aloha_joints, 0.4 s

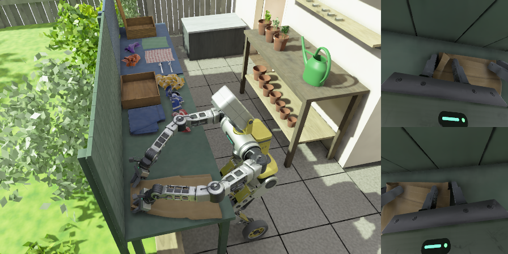R joints 92 6 -99 48 -106 48 -131, 709 -19 819, 65 19 -74, 11 -98 -16, 35. L joints 90 21 -94 47 90 -45 15, 728 141 819, 61 -28 -74, -27 -95 13, 38. Torso joints 235. Base. Camera 677 1021 2112, -23 -71 -66, -94 33 -3
[1.567, 0.362, -1.638, 0.826, 1.577, -0.784, 0.254, 0.35, 1.605, 0.106, -1.728, 0.841, -1.843, 0.833, -2.290, 0.32, 0.235, 0.000, 0.000, 0.000]

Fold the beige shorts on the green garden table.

[1.558, 0.352, -1.636, 0.825, 1.578, -0.778, 0.261, 0.23, 1.595, 0.089, -1.721, 0.816, -1.829, 0.828, -2.307, 0.22, 0.235, 0.000, 0.000, 0.000]
